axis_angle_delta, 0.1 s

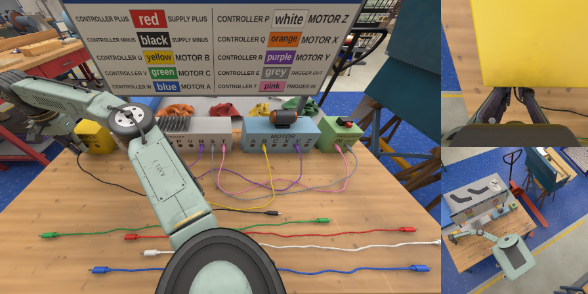R 626 543 62, 3 0 -100, 1 -100 0, 12. Base. Head 0 46. Camera 236 0 477, 69 0 -72, 0 -100 0

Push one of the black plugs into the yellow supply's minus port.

position: -0.1 -0.1 0.0; gripper: 2.8
base: 0.0 0.0 0.0
head: 0.2 -0.1
